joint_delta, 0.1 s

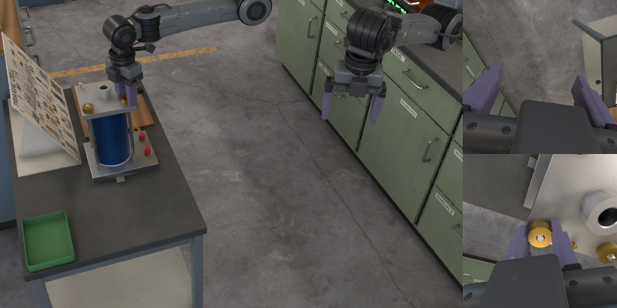R joints 2 6 67 84 -17 -90 -19, 228 -628 272, 0 0 -100, -52 -85 0, 31. L joints 24 -12 -38 89 12 -115 28, 461 -55 467, 0 0 -100, 0 -100 0, 94. Torso joints 721. Base. Camera 1428 -232 1191, -74 -6 -67, -11 99 4

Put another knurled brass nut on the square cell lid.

R501496475504629499660491 L500500500500500500500500 B500500500
